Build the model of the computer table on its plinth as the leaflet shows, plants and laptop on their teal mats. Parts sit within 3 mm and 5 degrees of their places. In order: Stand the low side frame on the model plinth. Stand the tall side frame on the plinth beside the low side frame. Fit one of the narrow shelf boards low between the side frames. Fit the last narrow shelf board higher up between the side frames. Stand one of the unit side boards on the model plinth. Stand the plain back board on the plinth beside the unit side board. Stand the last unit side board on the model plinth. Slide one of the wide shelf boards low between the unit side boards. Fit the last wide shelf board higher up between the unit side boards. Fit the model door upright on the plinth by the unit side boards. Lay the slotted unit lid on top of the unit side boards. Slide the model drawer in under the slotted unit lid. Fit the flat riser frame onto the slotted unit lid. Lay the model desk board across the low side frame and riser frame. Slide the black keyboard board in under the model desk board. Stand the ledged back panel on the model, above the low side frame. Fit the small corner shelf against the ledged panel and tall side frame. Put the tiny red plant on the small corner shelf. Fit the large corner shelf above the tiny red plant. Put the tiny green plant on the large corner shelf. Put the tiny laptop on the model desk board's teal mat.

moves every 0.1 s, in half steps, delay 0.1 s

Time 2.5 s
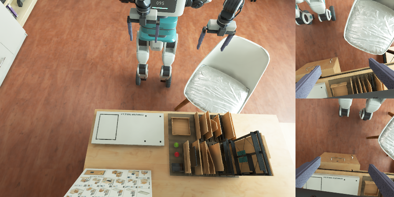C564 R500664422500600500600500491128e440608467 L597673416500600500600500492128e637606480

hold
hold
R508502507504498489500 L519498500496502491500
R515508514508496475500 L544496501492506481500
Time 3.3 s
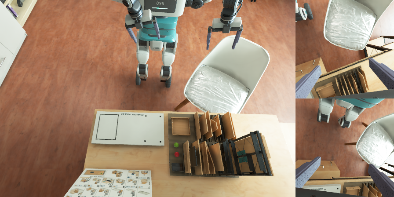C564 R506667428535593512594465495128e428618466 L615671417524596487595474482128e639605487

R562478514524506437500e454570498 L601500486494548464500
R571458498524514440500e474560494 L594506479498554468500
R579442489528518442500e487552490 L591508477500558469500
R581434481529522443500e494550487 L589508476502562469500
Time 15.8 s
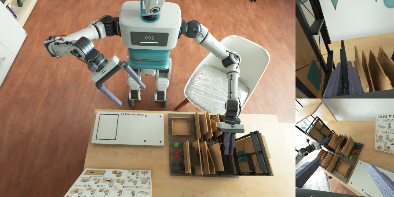C564 R488653327563566460423555468128e392646390 L620728275498550414400501503010e634686407

hold
hold
L499484502
L499466502
L499442502
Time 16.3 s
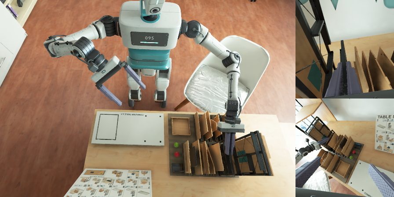C564 R488653326563566460423555468128e392646390 L620726275498551414400501503010e634685408

L496424502
L490410513500498493500
L479402523499496486500
L469396533499494478500
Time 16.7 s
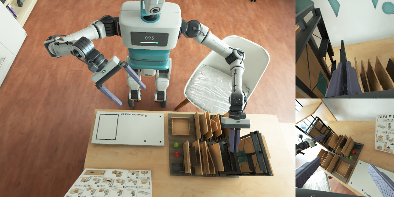C564 R488653326563566460423555468128e392646390 L619711277500551414400503502010e636680408

L461394542499492474500
L453396544499494474500
L444404543500496477500
L423426535501502487500
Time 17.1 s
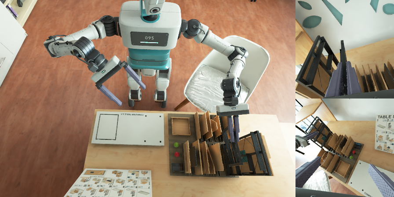C564 R488653327563566460423555468128e392646390 L610688286514550414402521497010e637674406

L403450526502510497500
L385474517501516505500
L372494512502518513500
L369514508501516514500
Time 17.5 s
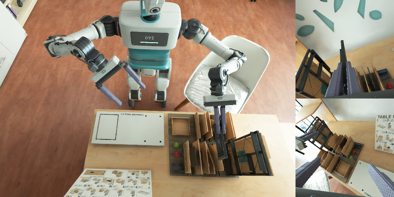C564 R488653327563566460423555468128e392646390 L586676292509550414403524504010e632673397

L375530507501510514500
L382548506500504512500e438542451
L385558506499500509500e430548453
L385562506499498509500e425544458
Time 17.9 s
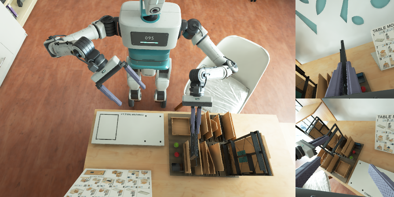C564 R488653327563566460422555468128e392646390 L559684294499551414402515510010e621680386

L388564505500498507500e419544463
L389564503500498507500
L388564505499498509500
L388562505499498509500
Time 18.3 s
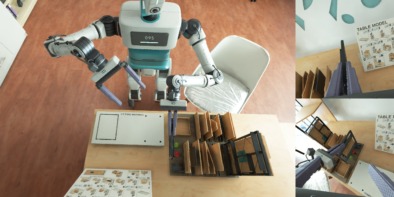C564 R488653326563566460422555468128e392646390 L533698295498551414401509508010e603690378

L388562505499498509500
L392558505499498509500
L404554505500498507500
L428542504500498504500
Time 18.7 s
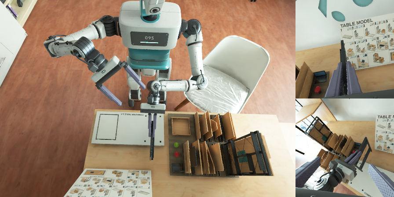C564 R488653326563566460422555468128e392646390 L509712296497550414400503505010e583698374

L452526502500500504500
L476512502
hold
hold
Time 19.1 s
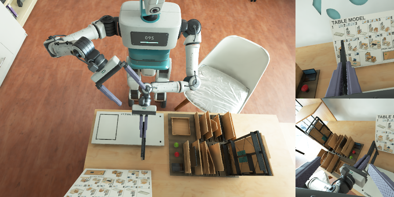C564 R488653327563566460423555468128e392646390 L500717296496550414400500505010e573700374

hold
B496500500
B484500501
B468500503
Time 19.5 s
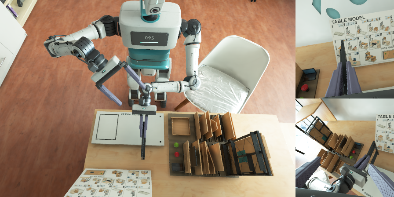C564 R488653327563566460423555468128e392646391 L500717296496551414400500505010e573700375

B456500504
B450500504
B452500504
B461500503
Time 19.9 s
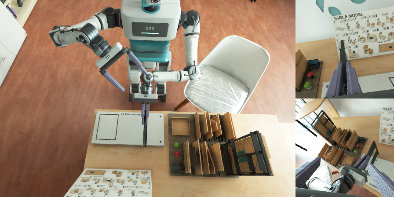C564 R491653347564566461423555467128e393646407 L502717317497550414400500504010e574700393

B475500502
B491500501
hold
hold
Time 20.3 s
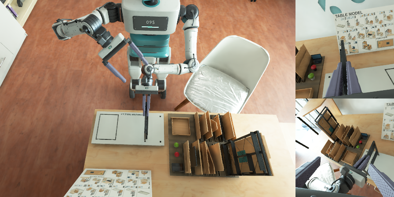C564 R491653357564566461423555467128e394646419 L504717327498550414400500503010e575700406

hold
hold
hold
hold
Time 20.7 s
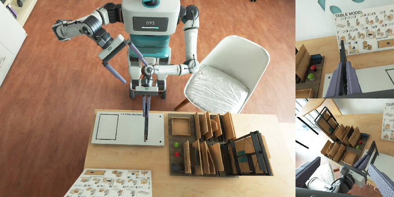C564 R491653356564566461423555467128e394646418 L504717326498550414400500503010e575700405

L500500500
L500502500
L500506500
L500508500
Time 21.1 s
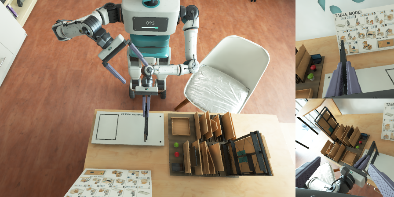C564 R491653356564566461423555467128e394646418 L504717326498550414400500503010e575700405

L500510500
L500510500
L500510500
L500510500
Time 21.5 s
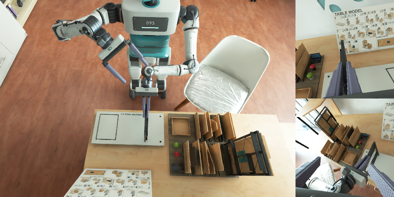C564 R491653356564566461423555467128e394646418 L503720326497551414400500503010e575701406

L500510500498498499500
L500510500
L499510502500500500500
L499510502
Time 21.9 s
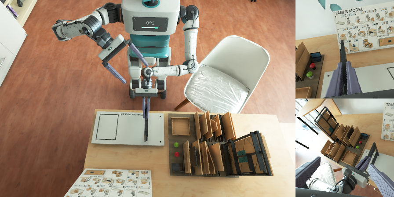C564 R491653356564566461423555467128e394646418 L503722326498550413400501502010e575702407

L500512500
L500512500
L500510500
L500510500
